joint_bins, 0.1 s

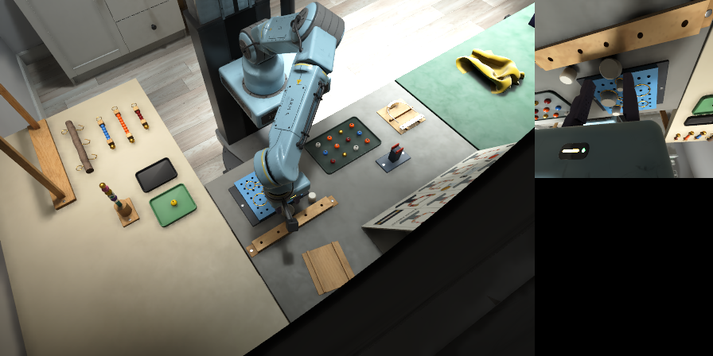R joints -2 50 -51 83 -118 -78 -32, 583 -263 66, 1 -1 -100, -2 -100 1, 43. Torso joints 403. Camera 955 -460 900, -48 22 -85, 52 85 -7

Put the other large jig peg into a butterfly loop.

128 128 128 129 128 128 128 163 128
